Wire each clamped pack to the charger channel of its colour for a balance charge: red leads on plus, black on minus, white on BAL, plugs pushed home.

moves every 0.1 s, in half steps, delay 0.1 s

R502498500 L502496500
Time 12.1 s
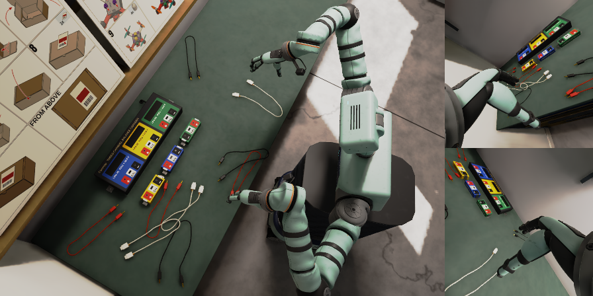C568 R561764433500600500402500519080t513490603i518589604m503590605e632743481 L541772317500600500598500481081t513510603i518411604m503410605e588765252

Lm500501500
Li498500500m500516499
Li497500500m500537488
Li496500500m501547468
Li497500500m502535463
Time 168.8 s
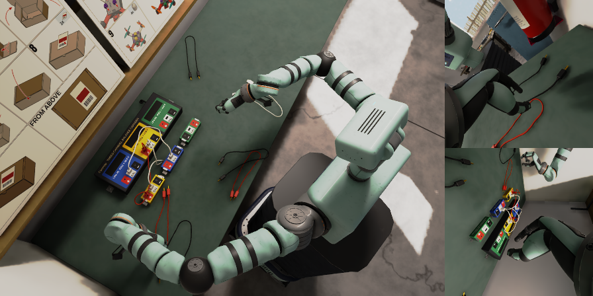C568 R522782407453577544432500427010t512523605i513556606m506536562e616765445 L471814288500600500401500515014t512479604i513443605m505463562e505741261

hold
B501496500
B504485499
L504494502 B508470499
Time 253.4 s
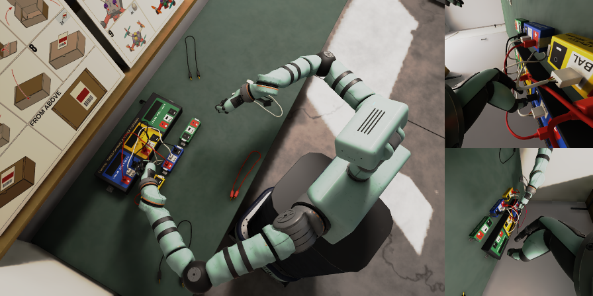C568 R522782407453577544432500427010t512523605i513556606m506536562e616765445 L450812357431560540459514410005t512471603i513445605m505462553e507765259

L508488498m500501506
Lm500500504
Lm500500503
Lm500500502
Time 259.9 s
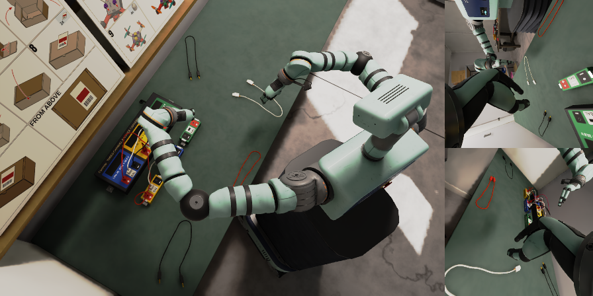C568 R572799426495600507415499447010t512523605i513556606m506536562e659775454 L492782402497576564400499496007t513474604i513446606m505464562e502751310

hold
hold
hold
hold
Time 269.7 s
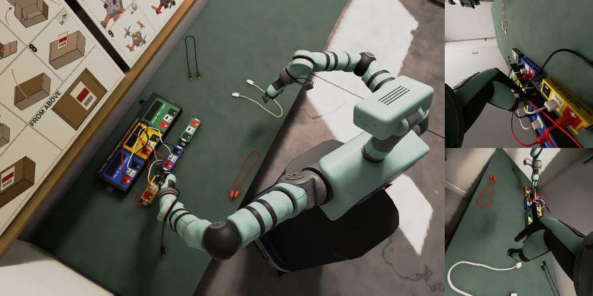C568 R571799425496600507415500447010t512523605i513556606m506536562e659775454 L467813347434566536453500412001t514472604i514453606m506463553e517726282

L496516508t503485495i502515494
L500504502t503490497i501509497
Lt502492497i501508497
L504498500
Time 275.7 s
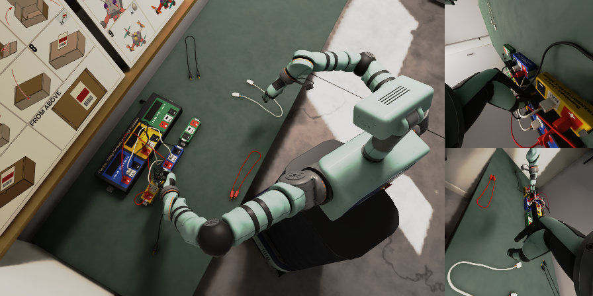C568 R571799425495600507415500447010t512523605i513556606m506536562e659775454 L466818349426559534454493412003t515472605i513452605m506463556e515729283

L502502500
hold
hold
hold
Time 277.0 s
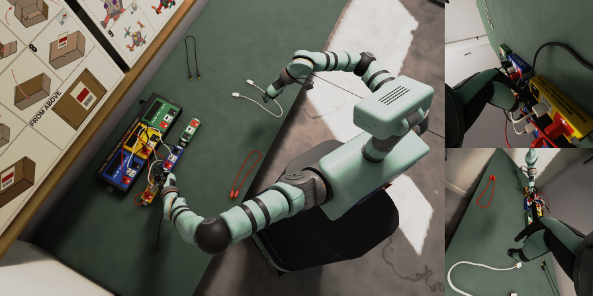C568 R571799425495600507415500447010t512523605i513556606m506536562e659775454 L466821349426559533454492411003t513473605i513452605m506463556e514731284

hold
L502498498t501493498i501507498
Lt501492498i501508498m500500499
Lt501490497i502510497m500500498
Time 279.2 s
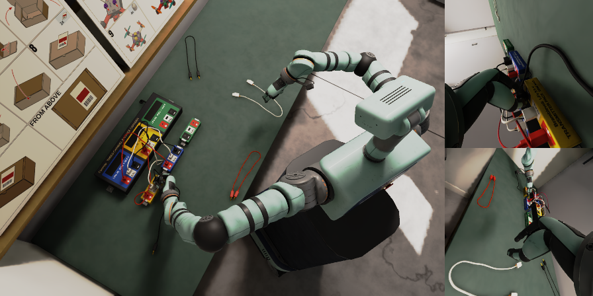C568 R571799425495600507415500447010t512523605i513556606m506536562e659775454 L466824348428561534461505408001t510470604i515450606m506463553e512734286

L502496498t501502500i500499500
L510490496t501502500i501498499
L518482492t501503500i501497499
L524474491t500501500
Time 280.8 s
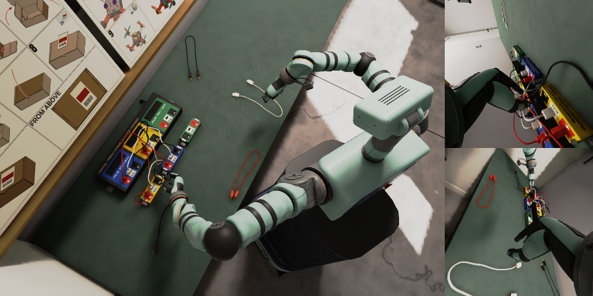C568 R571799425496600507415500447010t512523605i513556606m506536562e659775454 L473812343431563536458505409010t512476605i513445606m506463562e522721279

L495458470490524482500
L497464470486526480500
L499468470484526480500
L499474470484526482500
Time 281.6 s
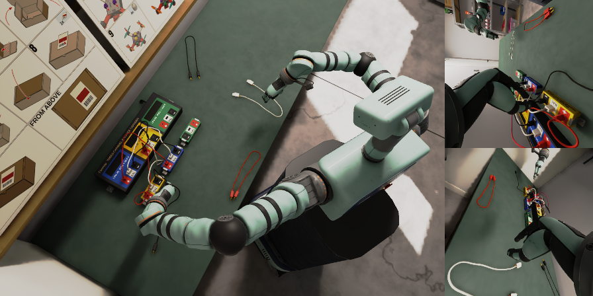C568 R571799425495600507415500447010t512523605i513556606m506536562e659775454 L472800331468586539428504431013t513479605i513443606m506463562e522717283

L499488472480526486500
L499490474480526486500
L499492474478528487500
L499494474478528489500
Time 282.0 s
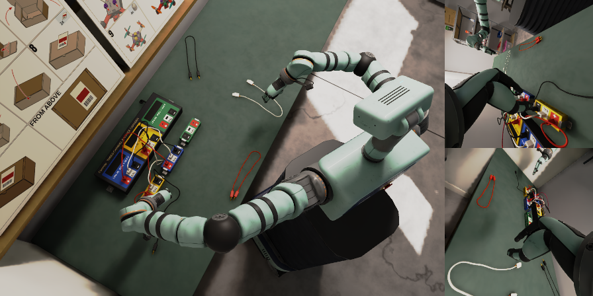C568 R571799425495600507415500447010t512523605i513556606m506536562e659775454 L472798325485594530416503446013t513479605i513443606m506463562e517722285

L501496474478526489500
L501498474476526491500
L501500474476526493500
L501502474476526493500
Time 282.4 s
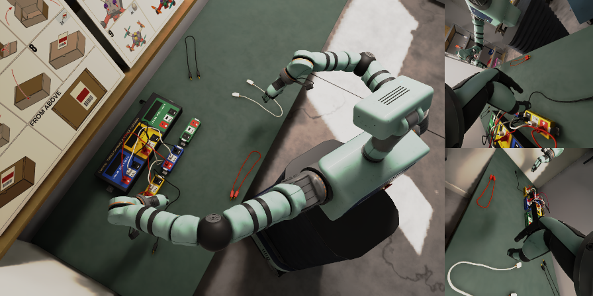C568 R571799425496600507415500447010t512523605i513556606m506536562e659775454 L471798318497599515407502464013t513479605i513443606m506463562e514730286

L501504476476526493500
L501508476476526495500
L501510474474526497500
L503512472474526499500
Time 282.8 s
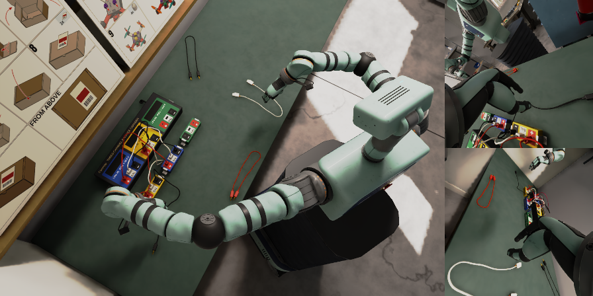C568 R571799425496600507415500447010t512523605i513556606m506536562e659775454 L471800313502600500402502481013t513479605i513443606m506463562e511735288

L503516472474526499500
L503520472474528501500
L503524474476528501500
L503530472476526503500
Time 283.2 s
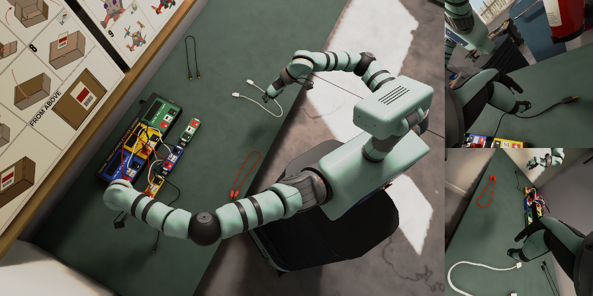C568 R571799425496600507415500447010t512523605i513556606m506536562e659775454 L470804306501598480400501501013t513479605i513443606m506463562e509739290

L503536470476524505500
L505542472478522503500
L503542476484520504500
L502538480492512504500
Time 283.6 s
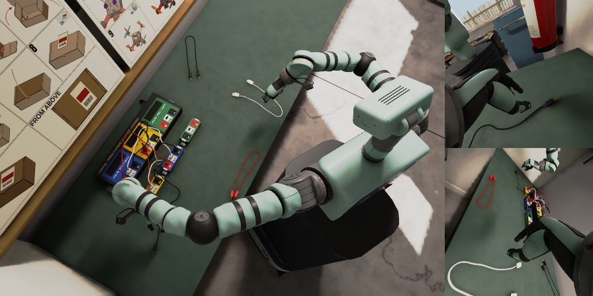C568 R571799425496600507415500447010t512523605i513556606m506536562e659775454 L470814299493592462402501521013t513479605i513443606m506463562e508744292

L502532484
L502518490
hold
L504496500
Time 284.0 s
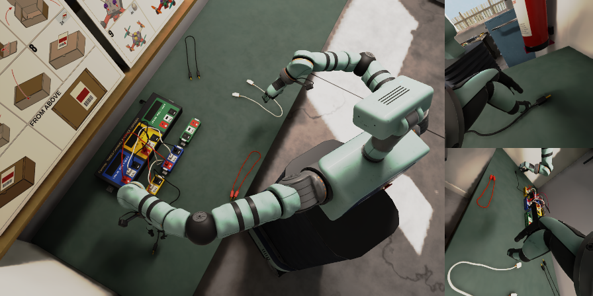C568 R571799425496600507415500447010t512523605i513556606m506536562e659775454 L470820296490591461403500525013t513479605i513443606m506463562e508747292

L504494500498500500500
hold
hold
L500512488
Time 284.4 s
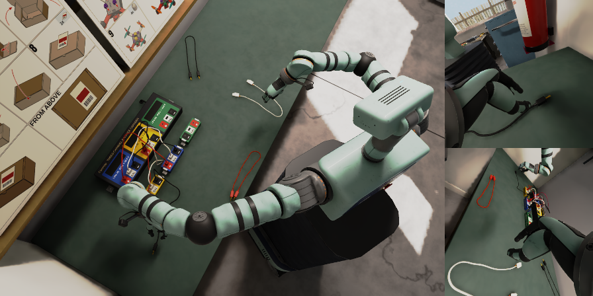C568 R571799425496600507415500447010t512523605i513556606m506536562e659775454 L470820296490591460403501525013t513479605i513443606m506463562e507747292

L497526478498500502500
L495530474494502504500
L497530476494502504500
L498528480
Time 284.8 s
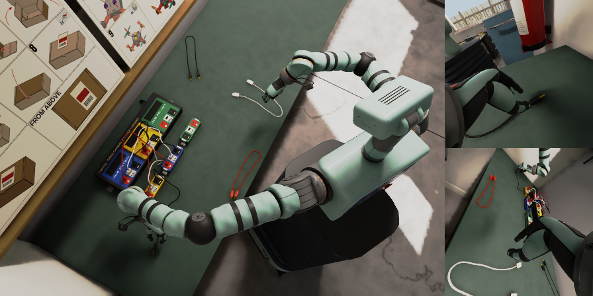C568 R571799425496600507415500447010t512523605i513556606m506536562e659775454 L468826292489590457403500525013t513479605i513443606m506463562e507752292

L500522486
L502516492
L502512496
L502504498
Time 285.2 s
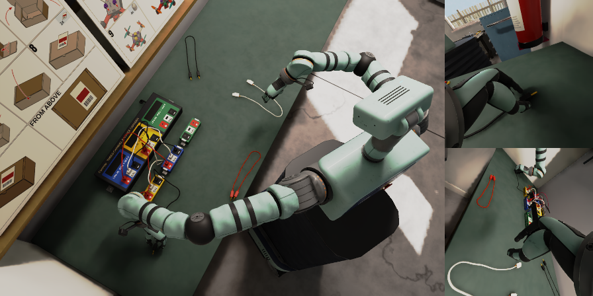C568 R571799425496600507415500447010t512523605i513556606m506536562e659775454 L468832289488589457403500525013t513479605i513443606m506463562e507756293

hold
hold
Lt500496500i500504500
Lt500493500i500506500
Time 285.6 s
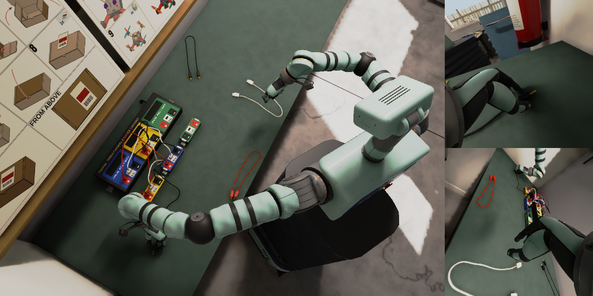C568 R571799425495600507415500447010t512523605i513556606m506536562e659775454 L468832289488589457403500525013t513479605i513443606m506463562e507756293

L502498498i500507500
Lt499494499i500508499
L502498500t500495500i501508500
Lt500497500
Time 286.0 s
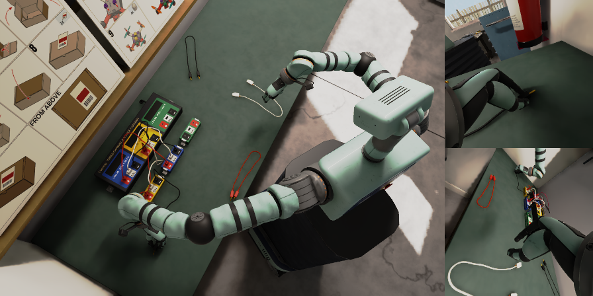C568 R571799425495600507415500447010t512523605i513556606m506536562e659775454 L468832289488589457403500525003t513472605i513450606m506463562e507756293

Lt500494498i501508497
Lt501488495i502514494m500500497
Lt502482493i503518491
Lt502485494i503514493
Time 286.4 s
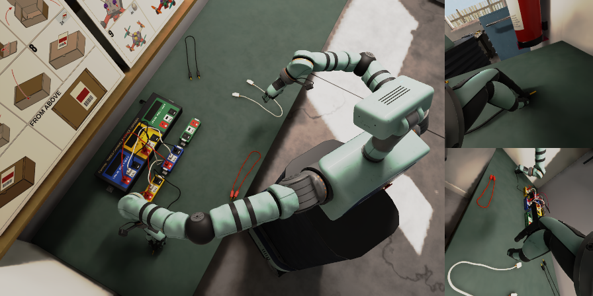C568 R571799425496600507415500447010t512523605i513556606m506536562e659775454 L467832289488589457403500525001t513471604i513452606m506463560e507756293

Lt501487496i502512495m500500497
Lt501489496i502510496
Lt500493498i500507498m500500497
hold
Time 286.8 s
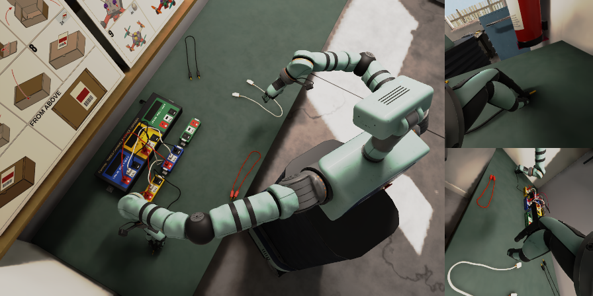C568 R571799425496600507415500447010t512523605i513556606m506536562e659775454 L467832289488589457403500525001t513471604i514451605m506463557e507756293

L504496498498500500500m500500498
Lt501493498m500500498
L502498500
Lm500500498
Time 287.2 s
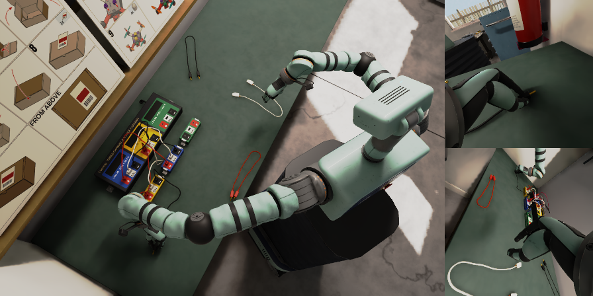C568 R571799425496600507415500447010t512523605i513556606m506536562e659775454 L468832289488589456403500525002t513471604i513451606m506463555e507756293

Lt501492498i502509497
L502494500i501508497
L504482500502496500500t501491497i502510496
L504470502502492500500t501492497i501507497
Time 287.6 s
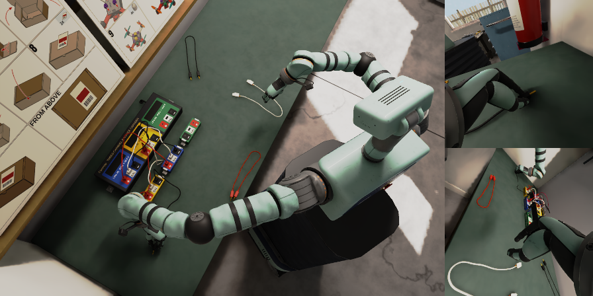C568 R571799425496600507415500447010t512523605i513556606m506536562e659775454 L468831289489589456403500524002t513471604i513451605m506463553e507755293

L506470506500482500500i501507498
L508474508500472500500
L508480510500468500500
L508484514502464500500
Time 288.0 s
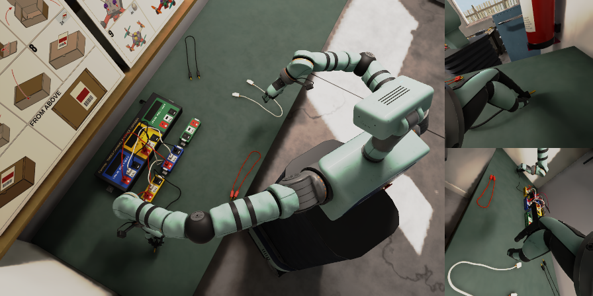C568 R571799425495600507415500447010t512523605i513556606m506536562e659775454 L469825291497589455400500506001t513471604i513450606m506463553e507754294

L510486516502462500500t500494498i501509497
L510486516500462500500
L512488518502464500500
L514490520502464500500
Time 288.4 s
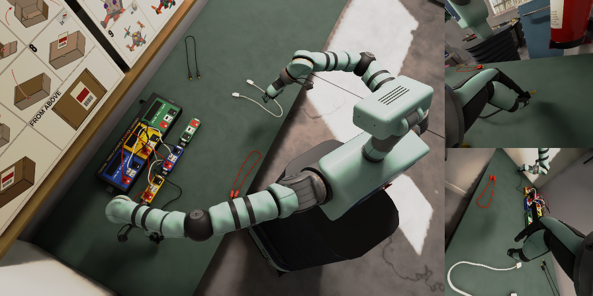C568 R571799425496600507415500447010t512523605i513556606m506536562e659775454 L470823295510590457403500477002t513471604i513451606m506463553e506756295

L514490518500462500500
L514492520502462502500
L515492522502462502500
L516492520502462500500t501492498
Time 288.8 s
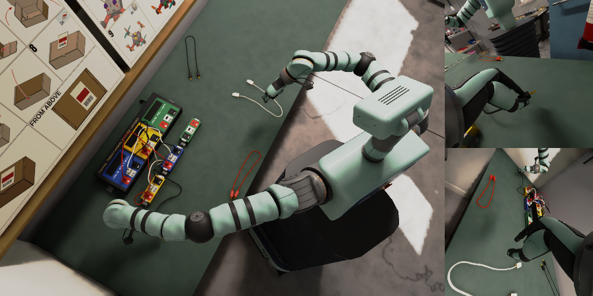C568 R571799425496600507415500447010t512523605i513556606m506536562e659775454 L473822300520590462412500453002t513471604i513451605m506463553e507756294

L515492522502464500500t501493498i501508497
L515494524502464500500
L515494524502462500500t501492498
L515494522502462502500
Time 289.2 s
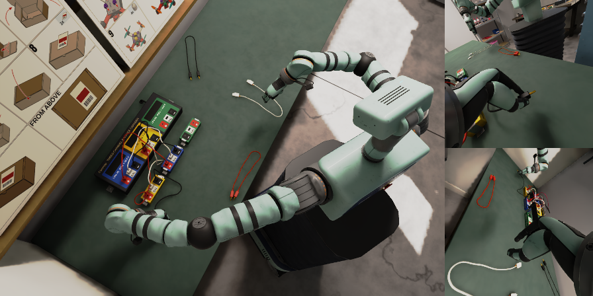C568 R571799425496600507415500447010t512523605i513556606m506536562e659775454 L476822306531590471432500427002t513471604i513451605m506463553e509755288

L517494524502462502500t501491497i502509497
L517494524500462500500t501489496i502511496
L517494524500462500500t501487496i502513496
L517496524502462502500t501486495i502515494e510464484
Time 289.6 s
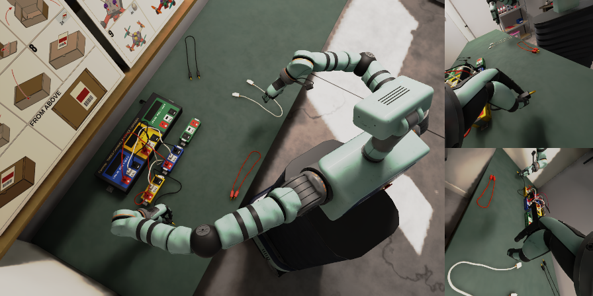C568 R571799425496600507415500447010t512523605i513556606m506536562e659775454 L479821312538591481455500410001t513471604i513451605m506463553e512750283

L517496524502462502500t502485494i503516493
L517496524502462502500t502484494i503517493
L517496524502462502500
L517496524502462502500
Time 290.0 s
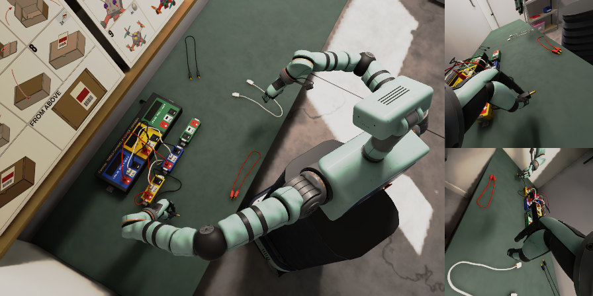C568 R571799425496600507415500447010t512523605i513556606m506536562e659775454 L482821318540591493483500401001t513471604i513452605m506463553e514739282

L517494524502464500500
L517494524502464500500
L517496524502462502500t502486495i502514494m500499499
L517496524500462502500t501491498i501509497
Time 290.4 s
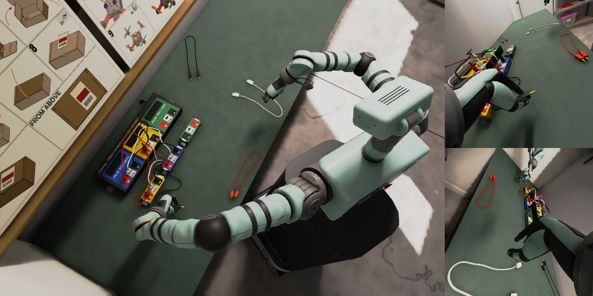C568 R571799425496600507415500447010t512523605i513556606m506536562e659775454 L485821324540592505512500401001t513471604i513452605m506463553e514727288

L517496524500462502500t501492498i501508497
L515496524502462502500t502490497i502510497
L515496524502462502500t502488496i502511496
L515496522500462500500t502490497i502510497
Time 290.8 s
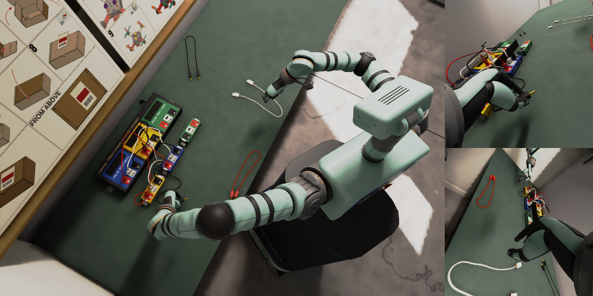C568 R571799425496600507415500447010t512523605i513556606m506536562e659775454 L488821330536592515536501407002t513471604i513451606m506462552e515721292

L515496522500462500500t502488496i502512495
L515498522500462502500t502487495i502514494
L516498520500464502500t501485495i502515494
L514498518502464502500t501490497i501509497
